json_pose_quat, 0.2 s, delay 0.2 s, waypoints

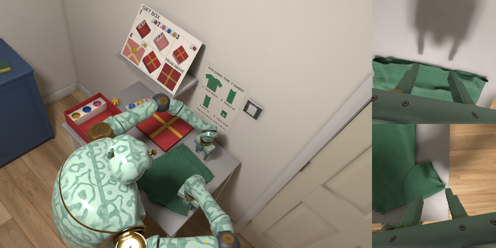R 410 -69 862, 0 0 -100, 58 -81 0, 44. L 612 190 831, 0 -1 -100, 31 -95 1, 57. Base. Camera 20 -467 2097, 36 53 -77, 91 -38 16
{"right": {"position": [0.410, -0.069, 0.862], "rotation": [0.000, -0.952, -0.305, -0.002], "gripper": 0.044}, "left": {"position": [0.612, 0.190, 0.831], "rotation": [0.003, 0.988, 0.155, 0.000], "gripper": 0.057}, "base": [0.000, 0.000, 0.000]}

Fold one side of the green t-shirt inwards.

{"right": {"rotation": [0.001, -0.950, -0.311, -0.001]}, "left": {"position": [0.612, 0.132, 0.854], "rotation": [0.002, 0.989, 0.151, -0.004], "gripper": 0.044}, "base": [0.000, 0.000, 0.001]}
